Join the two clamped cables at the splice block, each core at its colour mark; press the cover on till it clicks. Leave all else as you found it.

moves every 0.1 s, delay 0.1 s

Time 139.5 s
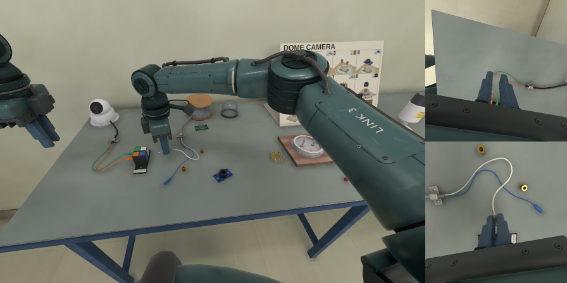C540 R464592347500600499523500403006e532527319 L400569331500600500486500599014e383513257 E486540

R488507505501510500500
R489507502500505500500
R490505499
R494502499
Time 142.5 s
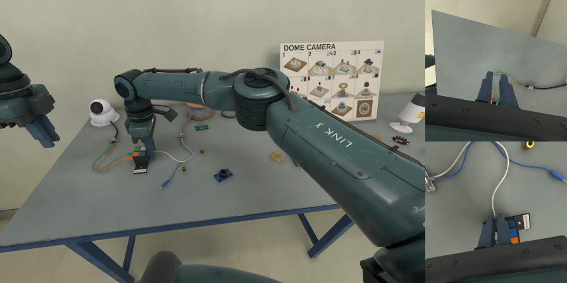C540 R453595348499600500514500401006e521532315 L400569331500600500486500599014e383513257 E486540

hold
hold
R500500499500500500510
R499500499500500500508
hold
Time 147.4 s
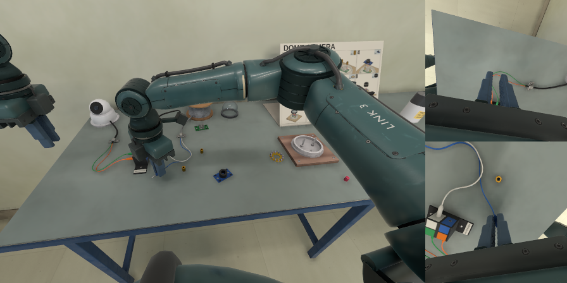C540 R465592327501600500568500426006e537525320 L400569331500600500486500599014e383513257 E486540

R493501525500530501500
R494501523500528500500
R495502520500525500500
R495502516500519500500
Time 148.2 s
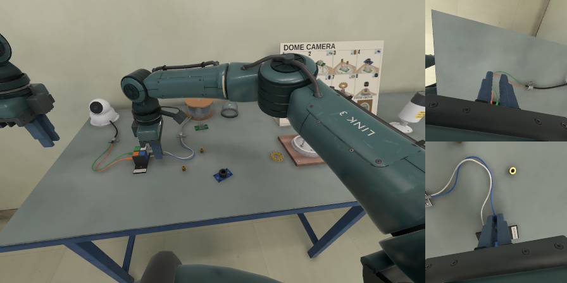C540 R460594342500600500514500401006e529528318 L400569331500600500486500599014e383513257 E486540

R499501501
hold
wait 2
R498500499
R495500499
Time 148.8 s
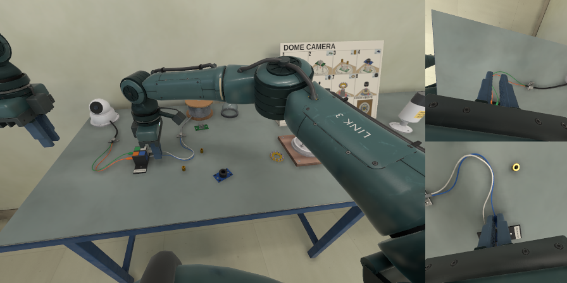C540 R459594343500600500514500401006e529529318 L400569331500600500486500599014e383513257 E486540

R494500499
R494500499500501501500
R494500499
R494500499500500501500
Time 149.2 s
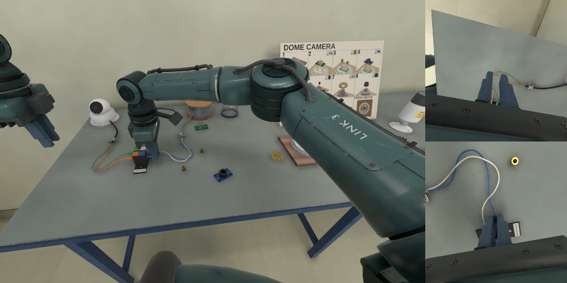C540 R457594343499600500513500401006e527529317 L400569331500600500486500599014e383513257 E486540

R493500499
R492500498
R492500498
R491500498
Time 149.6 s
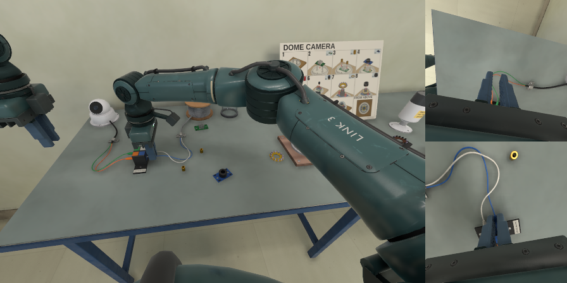C540 R455594342500600500513500401006e524530316 L400569331500600500486500599014e383513257 E486540

R489500498
R487500498
R486500497
R488500498
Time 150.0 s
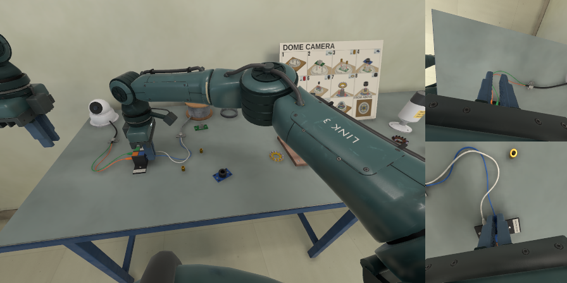C540 R454594342501600500513500401006e522530315 L400568331500600500486500599014e382513257 E486540

R489500498
hold
hold
R493500498e502497501
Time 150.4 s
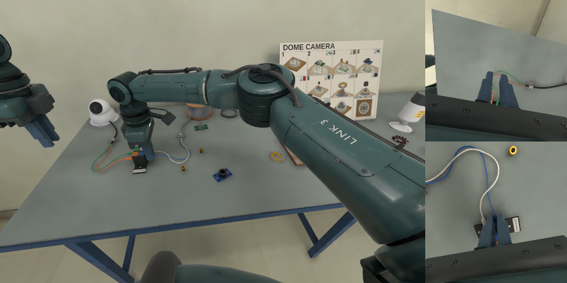C540 R453594342502600500513500401006e521531315 L400568331500600500486500599014e382513257 E486540

R497500499e505496503
R500500499e508496503
R501500500
R501500500
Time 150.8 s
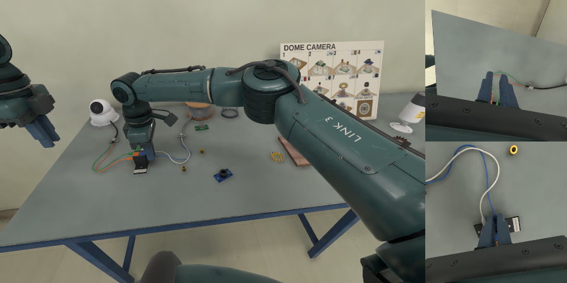C540 R454595342499600501513501401006e524529316 L400569331500600500486500599014e383513257 E486540

hold
hold
R500500499499500500510
R499500499499500500508
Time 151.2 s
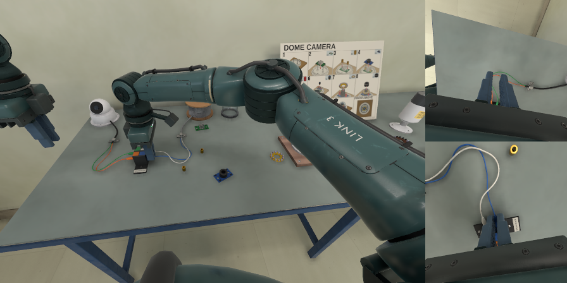C540 R454595342499600500513500401011e524529316 L400569331500600500486500599014e383513257 E486540

hold
R500500500
R502499501
R503497501
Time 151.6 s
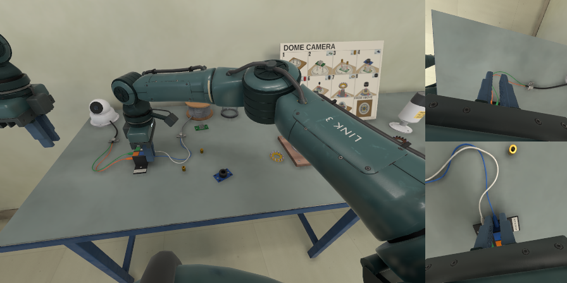C540 R454594342498600499513500401014e524529316 L400569331500600500486500599014e383513257 E486540

R505491501501500499500
R509484501
R514476502500500499500
R520471502
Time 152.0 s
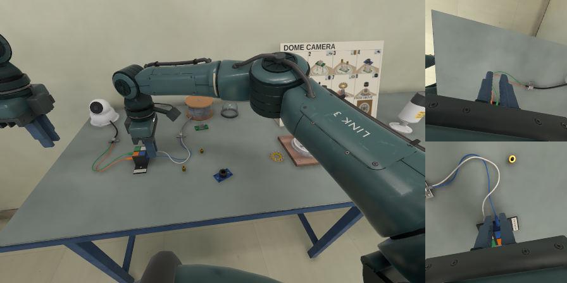C540 R458588343500600500513500401014e528525317 L400569331500600500486500599014e383513257 E486540

R529474502500498500500
R538481503500497500540
R548489503500496500540e547487506
R556495503500496499540e553491504
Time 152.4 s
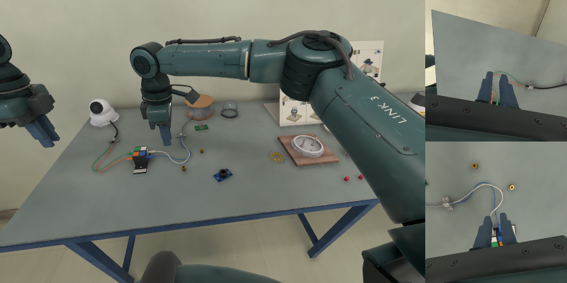C540 R474579344499600501517501402025e545519320 L400569331500600500486500599014e383513257 E486540

R560499503499495499540e556497501
R560501503499495500540e556499497
R560500503500495500533e556500492
R560500503500495500500e554502488
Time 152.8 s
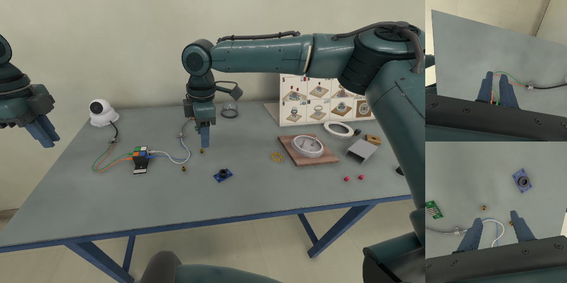C540 R501579345499600501525501403061e571518319 L400569331500600500486500599014e383513257 E486540

R560501503500495499500e552505485
R560500503500495499500e548505482
R560500502499494499500e547506478
R560500502499495500500e544509476
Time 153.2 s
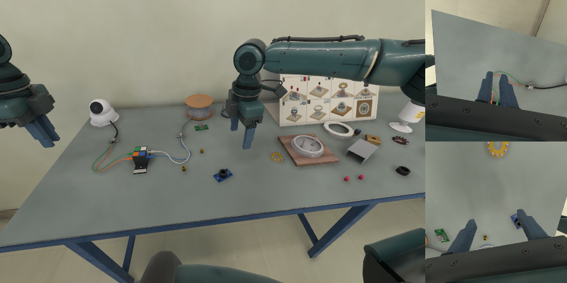C540 R527579346500600500533500406076e593520310 L400569331500600500486500599014e383513257 E486540

R560500503500495500500e541511474
R560500503500495499500e537509472
R560501502500495499500
R560500502500495499500
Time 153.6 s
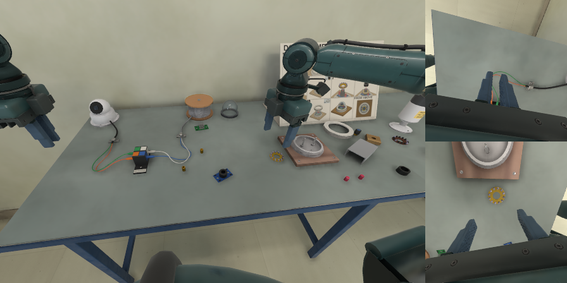C540 R554579347500600500540500408076e611525298 L400569331500600500486500599014e383513257 E486540

R560500502500495500500
R560500503500495500500
R560500503500495499500
R560500502500495499500
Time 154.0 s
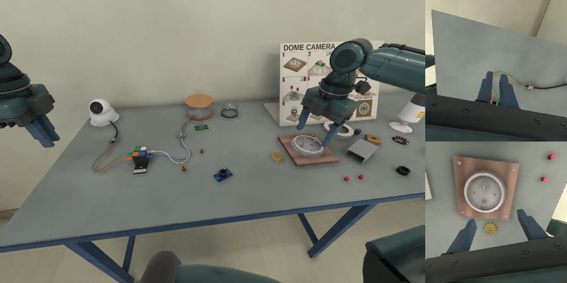C540 R580579348500600500547501412076e621531286 L400569331500600500486500599014e383513257 E486540

R560500502500495500500
R560500502500494500500
R559501502500494499500
R556501502500495499500
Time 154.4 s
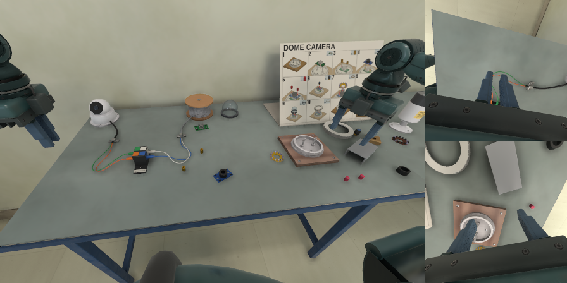C540 R607579349499600500554500416076e626535277 L400569331500600500486500599014e383513257 E486540

R547503502500496500500
R537507502500497500500
R524514502500498499500
R513519501
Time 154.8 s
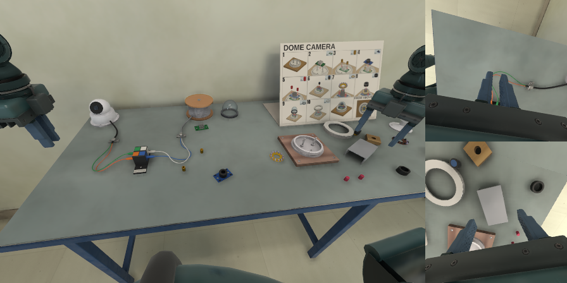C540 R624583349499600500558500419076e627537275 L400569331500600500486500599014e383513257 E486540

R506520501
R502516501
R500509500
R499503500
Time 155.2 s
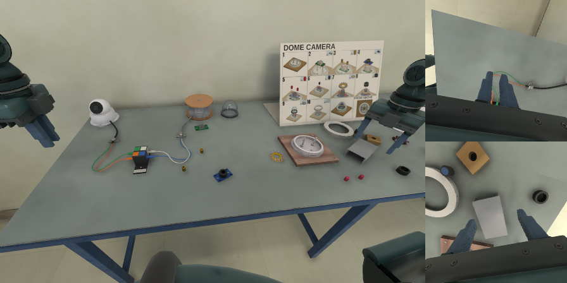C540 R625589349500600500558500419076e627537275 L400569331500600500486500599014e383513257 E486540

R499500500500499500500
R500500500
hold
R499500500
R495503502
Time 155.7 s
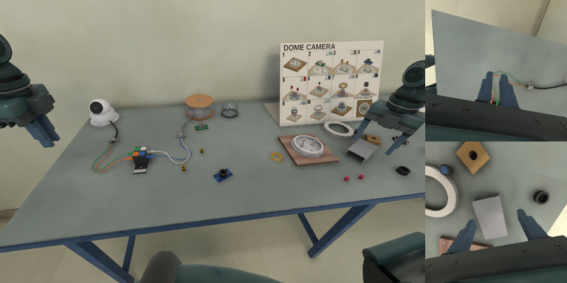C540 R625589349500600500559500419076e627537275 L400569331500600500486500599014e383513257 E486540

R491507503500501500500
R491511503
R494513502
R497514501
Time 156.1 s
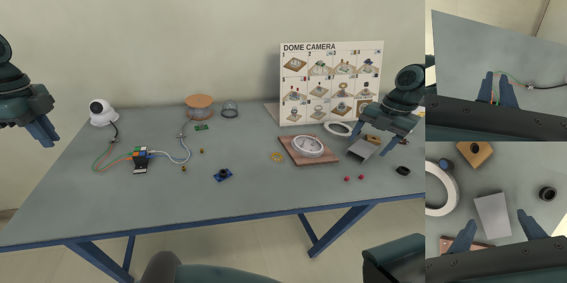C540 R622593350500600500558500419076e626538276 L400569331500600500486500599014e383513257 E486540

R499512501
R500506500
R500502500
hold
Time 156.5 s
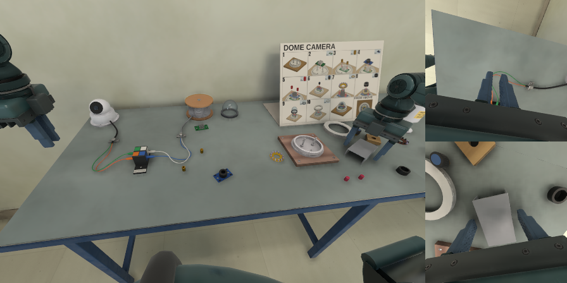C540 R622597351500600500558500419076e626538276 L400569331500600500486500599014e383513257 E486540

R500500500500500500460
R500500500500500500460
R500500500500500500460
R500500500500500500460
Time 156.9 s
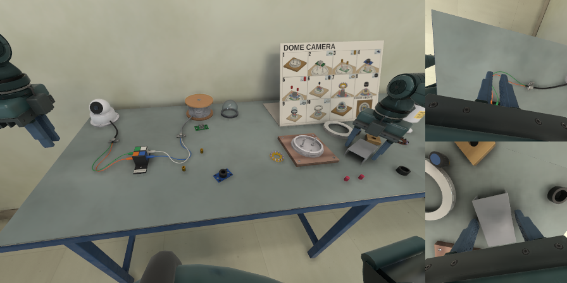C540 R622597351500600500558500419063e626538276 L400569331500600500486500599014e383513257 E486540

R500500500500500500460
R500500500500500500490
R500500500500500500490
R500500500500500500490
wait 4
R500491500
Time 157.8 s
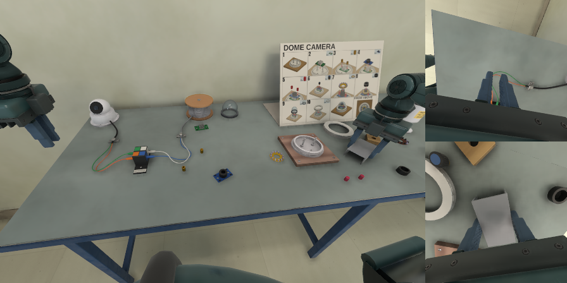C540 R622597351500600500558500419052e626538276 L400569331500600500486500599014e383513257 E486540

R500481500
R500471499
R498464499
R488465499500501500500
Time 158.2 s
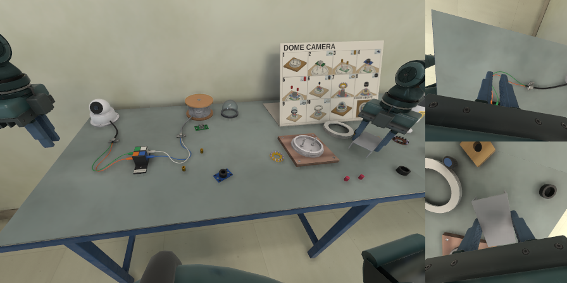C540 R621585350500600500558500419052e626537276 L400569331500600500486500599014e383513257 E486540

R476472499500502500500
R460483498500503500500
R447493498500504500500
R441499497499505500500
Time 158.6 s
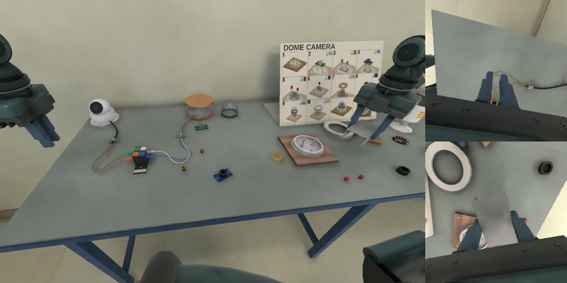C540 R605577350500600501554500416052e625535279 L400569331500600500486500599014e383513257 E486540

R439500497499505500500e491493516
R439500497500504500500e488490520
R440500497500505501500e486491522
R440501497500505501500e483491524
